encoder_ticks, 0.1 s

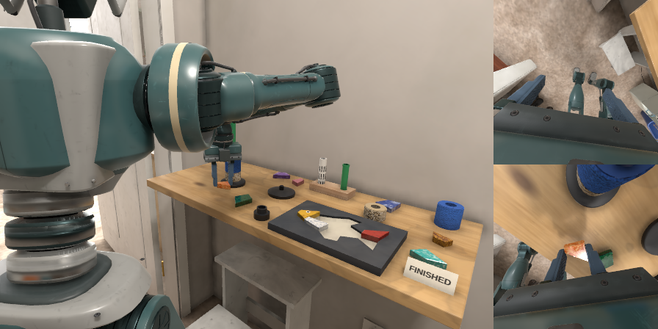R joints 97 52 -112 118 -93 74 -134, 395 -209 50, 0 0 -100, 33 -94 0, 37. L joints 108 61 -98 130 -78 91 -109, 340 220 172, 0 0 -100, 4 -100 0, 110. Torso joints 408. Base. Camera -443 -354 357, 96 8 -28, 9 -100 1
3157,2640,778,3386,985,2887,520,37,3282,2741,931,3524,1159,3080,803,110,408,0,0,2048

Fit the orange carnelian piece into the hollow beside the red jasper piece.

3189,2722,784,3446,997,2921,551,30,3282,2741,931,3524,1159,3080,804,110,408,0,0,2048
